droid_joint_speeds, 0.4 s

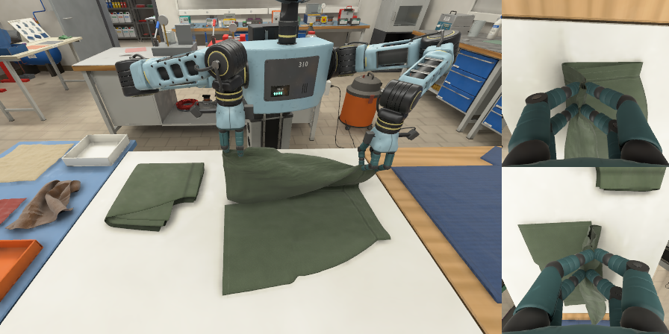R joints 106 68 -86 119 105 -104 -115, 394 -263 239, -1 0 -100, -98 21 1, 0, tips 18 6 127, 19 18 129, -19 8 132, -19 -7 132. L joints 110 39 -111 106 -76 79 50, 451 138 143, -2 0 -100, 98 -21 -2, 1, tips 18 5 127, 19 -12 128, -19 -16 129, -19 0 127. Torso joints 678. Base. Camera 877 -332 571, -76 18 -62, 24 97 -1

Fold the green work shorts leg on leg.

[-0.07, -0.17, -0.19, -0.34, -0.17, 0.17, -0.24, 1.00, 0.000, 0.000, 0.000, 0.000, 0.000, 0.000, 0.000, 0.000, 0.000, 0.000, 0.000, 0.000, -0.13, -0.18, 0.00, -0.35, 0.04, 0.01, -0.14, 1.00, 0.000, 0.000, 0.000, 0.000, 0.000, 0.000, 0.000, 0.000, 0.000, 0.000, 0.000, 0.000, -0.001, 0.000, 0.000, 0.000]
